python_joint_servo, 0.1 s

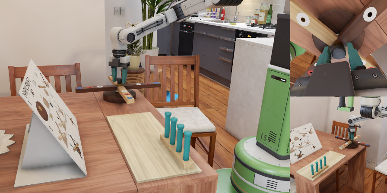R joints 95 78 -114 107 71 -71 -32, 656 -368 96, 0 0 -100, 75 -66 0, 43. Torso joints 466. Base. Camera 1037 975 485, -34 -88 -32, -93 36 2
arm.servo_j([1.662, 1.365, -1.982, 1.860, 1.240, -1.247, -0.552])
arm.gripper.move(0.043)
torso.move(0.466)
base.move(0.000, 0.000, 0.000)

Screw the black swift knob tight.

arm.servo_j([1.644, 1.410, -2.020, 1.862, 1.269, -1.196, -1.042])
